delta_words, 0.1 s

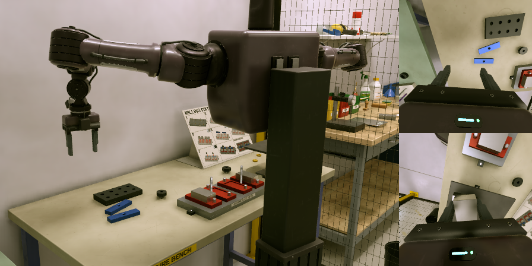R 356 452 1701, 0 100 0, -92 0 38, 50. L -383 396 1297, 0 100 0, 83 0 56, 72. Base. Camera 1500, 0 25 97, 100 -1 0

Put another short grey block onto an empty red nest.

R left 39 near 38 ccw 11 close 10 L right 0 B500500500
